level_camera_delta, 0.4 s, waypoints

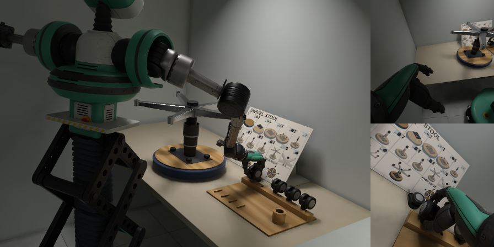R 345 690 1599, 31 93 20, 79 -37 49, 50, tips 15 12 124, 24 77 126, 6 77 126, -10 40 66, -21 39 59. L -582 387 1947, 33 88 -35, -71 -1 -70, 93, tips 15 7 124, 24 -101 125, 6 -101 125, -10 -40 66, -21 -39 59. Base. Camera 761, 2 29 96, 100 -5 0

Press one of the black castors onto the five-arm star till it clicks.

R499501500500500500481t505555479i497473493m499473490r500500495l501500495 L500500500500500500501t500500500i500500499m500499499r500500500l500500500 B500500500
